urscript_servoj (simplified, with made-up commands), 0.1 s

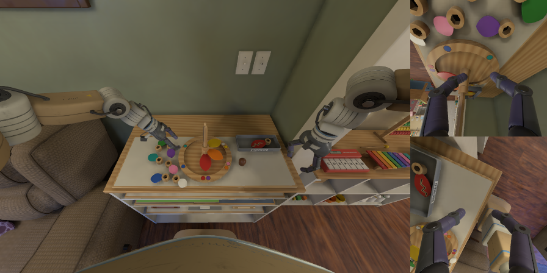R joints 113 48 -125 108 -69 9 -54, 369 -352 176, 0 0 -100, -93 -36 0, 50, tips 0 -34 146, 0 33 147. L joints 89 28 -110 77 -40 13 -16, 503 136 129, 17 -48 -86, 94 33 0, 43, tips 0 30 146, 0 -29 147. Torso joints 627. Base. Head 0 49. Camera 95 0 634, 66 0 -75, 0 -100 0
right: servoj([1.9749, 0.8346, -2.1792, 1.8912, -1.2000, 0.1572, -0.9370])
right: rq_move(155)
right: set_thumb([0.000, -0.034, 0.146])
right: set_index([0.000, 0.033, 0.147])
left: servoj([1.5488, 0.4908, -1.9241, 1.3499, -0.6975, 0.2265, -0.2869])
left: rq_move(168)
left: set_thumb([0.000, 0.030, 0.146])
left: set_index([0.000, -0.029, 0.147])
set_torso([0.627])
set_base([0.000, 0.000, 0.0000])
set_head([0.0010, 0.8491])

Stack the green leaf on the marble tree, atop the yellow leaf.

right: rq_move(154)
right: set_thumb([0.000, -0.033, 0.146])
left: servoj([1.4849, 0.6360, -1.9054, 1.3837, -0.6581, 0.1311, -0.2301])
left: rq_move(167)
left: set_thumb([0.000, 0.031, 0.146])
left: set_index([0.000, -0.030, 0.147])
set_base([0.000, 0.000, 0.0001])
set_head([0.0024, 0.8483])
